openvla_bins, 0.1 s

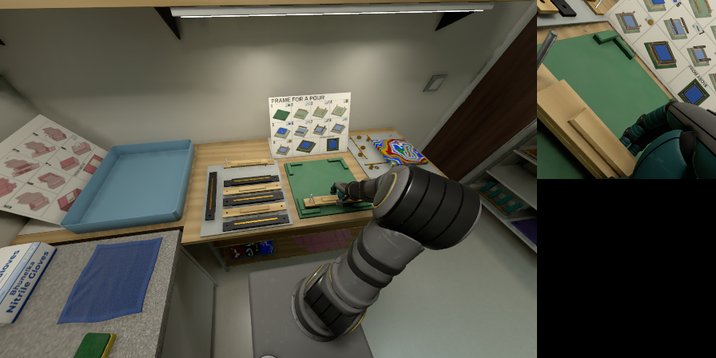R 277 80 739, 0 66 75, -14 -74 65, 31, tips 13 17 105, 17 60 105, 3 61 105. Base. Head -9 49. Camera 654, 0 -66 -75

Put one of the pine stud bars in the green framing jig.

128 129 129 128 127 126 51 128 128 128 128 128 128 128 128 128 128 128 128 128 128
